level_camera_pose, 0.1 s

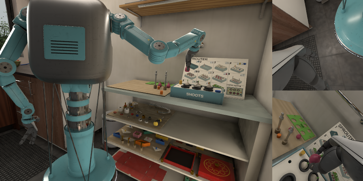R 352 61 971, 0 100 0, 22 0 98, 15, tips 15 26 125, 15 69 125, 6 43 67. L -677 563 812, -12 83 -55, 8 -54 -84, 96, tips 15 12 123, 21 -106 124, 4 -106 125. Base. Camera 1007, 1 23 97, 100 -4 0
R588515493500600500522500598015t500500500i500500500m500500500 L331641453488583445508446416096t500500500i500500500m500500500 B500500500

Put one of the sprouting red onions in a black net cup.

R592516488500600499539500592000t500505499i500495499
